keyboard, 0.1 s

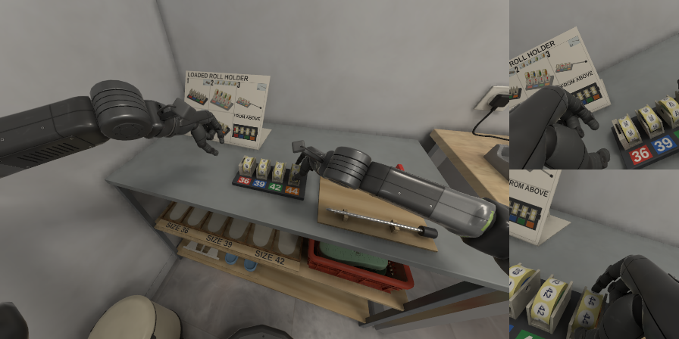R 124 384 415, -37 88 29, 31 -18 93, 32, tips 15 15 125, 15 77 125, 6 46 63, -11 43 56, -22 41 51. L -111 259 387, 32 93 16, -28 25 -93, 15, tips 15 -26 124, 15 -68 126, 6 -44 75, -10 -40 66, -21 -39 60. Base. Camera 1267, -3 67 74, 100 4 0

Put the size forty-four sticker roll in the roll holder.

R> r7 i1 q1 j3 x26 thumb 0 1 0 index 0 -1 0
